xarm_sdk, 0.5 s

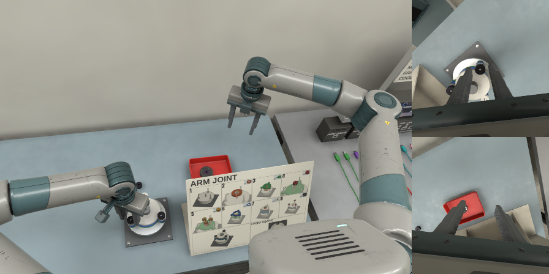R 646 -219 228, 0 0 -100, -59 -80 0, 68. L 455 211 124, 0 0 -100, 58 81 0, 38. Base. Camera 59 170 1079, 54 -24 -80, -29 -95 9
right.set_servo_cartesian([646.4, -219.4, 228.3, 179.9, -0.1, -36.5])
right.set_gripper_position(455)
left.set_servo_cartesian([455.4, 210.9, 123.8, -180.0, 0.1, 144.4])
left.set_gripper_position(254)
base.move(0.0, 0.0, 0.0)

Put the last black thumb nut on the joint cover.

right.set_servo_cartesian([646.4, -219.5, 228.3, 179.9, -0.1, -36.5])
left.set_servo_cartesian([507.7, 196.3, 147.9, -180.0, 0.0, 198.4])
left.set_gripper_position(278)
base.move(0.1, -0.1, 0.0)
